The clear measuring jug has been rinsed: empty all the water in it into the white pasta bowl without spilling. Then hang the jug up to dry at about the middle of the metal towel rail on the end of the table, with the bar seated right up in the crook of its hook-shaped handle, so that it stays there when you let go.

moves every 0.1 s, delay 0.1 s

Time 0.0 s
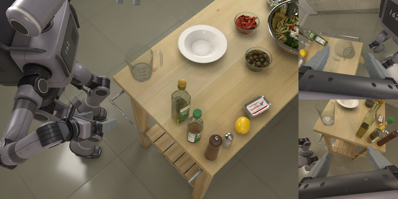C561 R445730360553567551584468456094e363743335 L462721482485568428429543555094e438731565

hold
R499502501499499499500
R498504503498497498500
R497508507497494496500
R495513510495491494500
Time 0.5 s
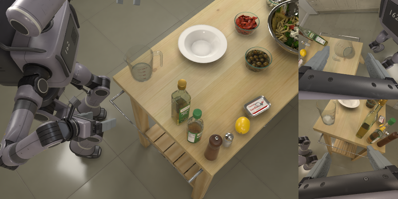C561 R444732361553567551584465459094e363744335 L462721482485568428429543555094e438731565

R493517512493488492500
R492519514492486491500
R493520515492486490500
R493519515492486490500
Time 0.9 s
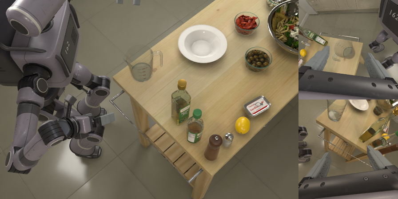C561 R442739367551567554585451479094e368757334 L462721482485568428429543555094e438731565

R494518515492485491500
R495517516492485491500
R495516516492486491500
R496516515492486490500
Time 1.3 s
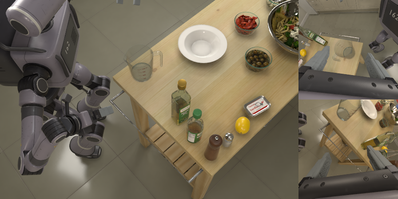C561 R440747374549567556579438505094e373769336 L462721482485568428429543555094e438731565

R497515515491485490500
R498514516491485491500
R498512516492486491500
R499511516492486490500
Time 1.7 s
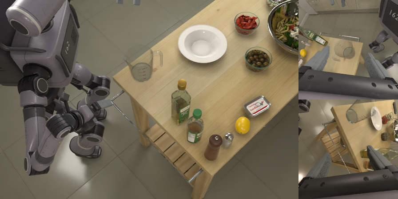C561 R439753381546568557565430530094e375776338 L462721482485568428429543555094e438731565

R500511516492485490500
R501510516492485491500
R502509516492486491500
R503508516492486490500
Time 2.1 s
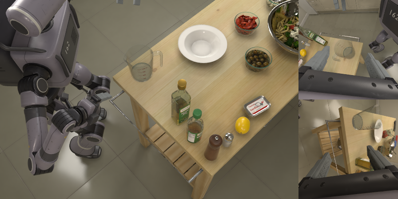C561 R439758388543569558546428552094e377780339 L462721482485568428429543555094e438731565

R503507516492486490500
R504507516492486491500
R505506517492485491500
R506505518492485492500
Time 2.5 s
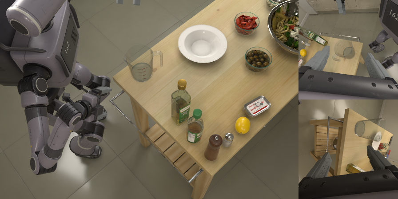C561 R441761395540571558523431568094e380779340 L462721482485568428429543555094e438731565

R508504520491485493500
R510503521490485493500
R512501522490485494500e536495511
R514500523490485494500
